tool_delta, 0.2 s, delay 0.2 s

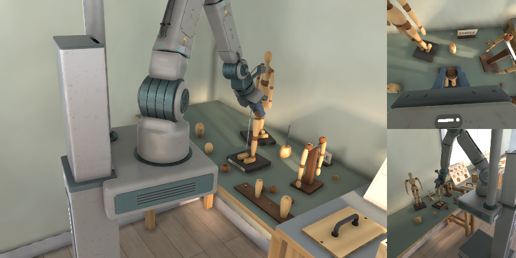R 266 472 1219, 51 79 34, 57 -1 -82, 27. Base. Camera 703, 2 41 91, 100 -4 0

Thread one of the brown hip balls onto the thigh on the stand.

R493500510500500500495 B500500500
